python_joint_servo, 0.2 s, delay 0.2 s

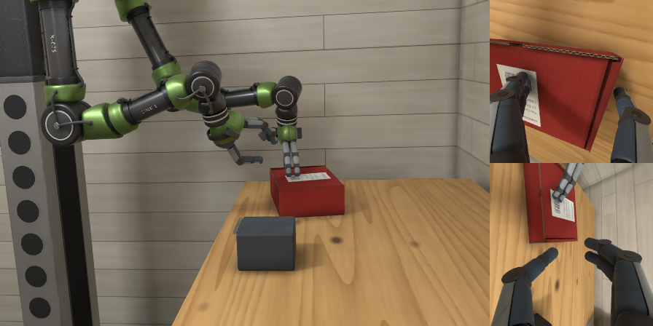R joints 4 -7 118 20 -101 -27, 517 -131 967, 68 53 -51, 53 12 84, 40, tips 0 -29 146, 12 28 147, -12 28 147. L joints -13 18 78 -21 -104 -71, 567 107 850, 6 -30 -95, -16 94 -30, 126, tips 0 75 145, 12 -72 148, -12 -72 148. Torso joints 687. Base. Camera 647 -1416 1187, -13 97 -19, 99 13 -4
right.servo_j([0.063, -0.128, 2.065, 0.356, -1.758, -0.472])
right.gripper.move(0.040)
right.move_thumb(0.000, -0.029, 0.146)
right.move_index(0.012, 0.028, 0.147)
right.move_middle(-0.012, 0.028, 0.147)
left.servo_j([-0.230, 0.318, 1.364, -0.374, -1.820, -1.234])
left.gripper.move(0.126)
left.move_thumb(0.000, 0.075, 0.145)
left.move_index(0.012, -0.072, 0.148)
left.move_middle(-0.012, -0.072, 0.148)
torso.move(0.687)
base.move(0.000, 0.000, 0.000)

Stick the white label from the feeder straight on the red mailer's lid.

right.servo_j([0.063, -0.131, 2.070, 0.356, -1.758, -0.472])
left.servo_j([-0.179, 0.245, 1.616, -0.423, -1.944, -1.364])
left.move_index(0.012, -0.072, 0.147)
left.move_middle(-0.012, -0.072, 0.147)
